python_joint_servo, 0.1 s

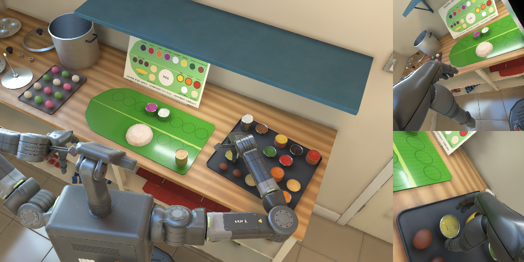R joints 79 85 -68 112 77 -57 20, 487 -397 67, 2 0 -100, 98 18 2, 68, tips 15 5 125, 24 88 125, 7 89 125, -10 40 66, -22 39 59. L joints 153 49 -65 136 126 -107 94, 224 157 324, 0 0 -100, -100 0 0, 96, tips 15 12 123, 21 -106 124, 4 -106 125, -13 -107 122, -28 -104 102. Torso joints 184. Base. Camera -357 -304 1307, 60 5 -80, 11 -99 3
right.servo_j([1.379, 1.477, -1.178, 1.949, 1.347, -0.990, 0.340])
right.gripper.move(0.068)
right.move_thumb(0.015, 0.005, 0.125)
right.move_index(0.024, 0.088, 0.125)
right.move_middle(0.007, 0.089, 0.125)
right.move_ring(-0.010, 0.040, 0.066)
right.move_little(-0.022, 0.039, 0.059)
left.servo_j([2.677, 0.860, -1.137, 2.366, 2.204, -1.861, 1.647])
left.gripper.move(0.096)
left.move_thumb(0.015, 0.012, 0.123)
left.move_index(0.021, -0.106, 0.124)
left.move_middle(0.004, -0.106, 0.125)
left.move_ring(-0.013, -0.107, 0.122)
left.move_little(-0.028, -0.104, 0.102)
torso.move(0.184)
base.move(0.000, 0.000, 0.000)

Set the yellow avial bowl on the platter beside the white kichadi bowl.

right.servo_j([1.353, 1.477, -1.193, 1.950, 1.324, -0.954, 0.351])
right.move_little(-0.021, 0.039, 0.058)
